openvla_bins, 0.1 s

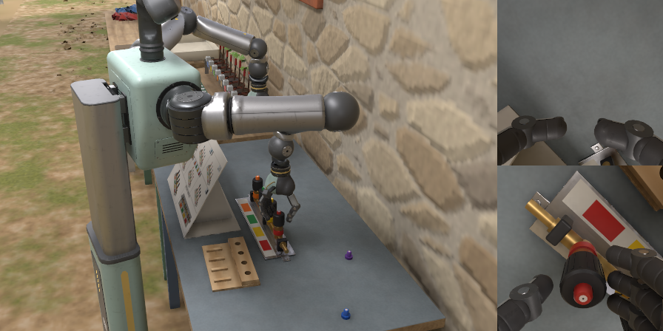R 97 154 1670, 1 90 44, -88 -20 42, 45, tips 0 -32 145, 23 30 146, 0 31 147, -23 30 146. L 40 -156 2098, 1 89 45, 91 17 -37, 20, tips 0 20 129, 23 -102 129, 0 -18 130, -23 -102 129. Base. Camera 1006, 0 -89 -45

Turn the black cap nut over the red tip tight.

128 128 129 128 91 110 91 128 128 128 128 128 128 128 128 128 128 128 128 128 128 128 128 128 128 41 128 128 128 128 128 128 128 128 128 128 128 128 128 128 128
